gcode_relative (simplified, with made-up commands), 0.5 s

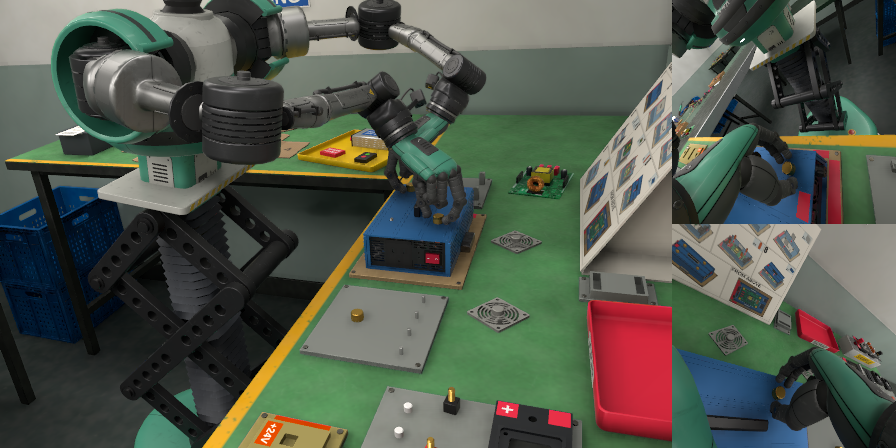R 494 -28 93, 1 0 -100, 94 -34 1, 26, tips 15 26 125, 24 67 126, 6 67 125, -10 40 66, -22 39 60. L 416 111 91, 0 0 -100, 82 58 1, 26, tips 15 -26 125, 24 -67 125, 6 -68 125, -10 -40 66, -21 -39 60. Base. Camera 670 -931 492, -34 85 -41, 94 34 -8

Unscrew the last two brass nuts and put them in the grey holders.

T1 G91 G1 X0.2 Y-0.5 Z-0.4 A0.0 B0.5 C-0.3 S18.0
T1 M100 (thumb) -0.1 5.6 0.0
T1 M100 (index) -1.0 -6.0 0.0
T1 M100 (middle) 0.0 -3.8 -0.1
T2 G91 G1 X0.1 Y-0.6 Z-0.1 A-0.3 B0.1 C-0.2 S19.3
T2 M100 (thumb) 0.0 -5.0 -1.0
T2 M100 (index) 0.0 2.5 0.0
T2 M100 (middle) 0.0 3.9 0.0
